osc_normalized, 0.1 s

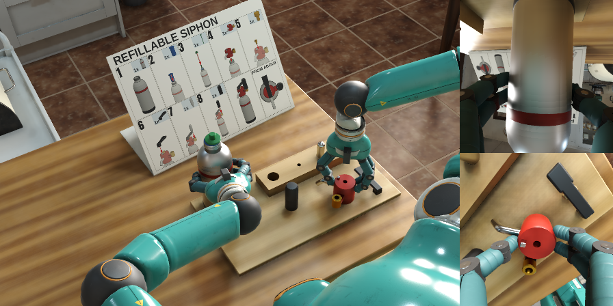R 337 -420 901, -1 0 -100, -88 -48 1, 41, tips 0 -30 145, 12 28 147, -12 29 147. L 537 -232 959, 74 -51 -44, 56 83 -1, 64, tips 0 45 145, 12 -36 147, -12 -36 147. Base. Camera -118 390 1916, 50 -50 -71, -75 -66 -6

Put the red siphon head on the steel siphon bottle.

[0.000, 0.000, 0.000, 0.000, 0.000, 0.000, 0.61, 0.000, 0.007, -0.004, 0.000, -0.007, 0.003, 0.000, -0.007, 0.003, 0.000, 0.000, 0.000, 0.000, 0.000, 0.000, 0.22, 0.000, 0.000, 0.000, 0.000, 0.000, 0.000, 0.000, 0.000, 0.000, 0.000, 0.000, 0.000]
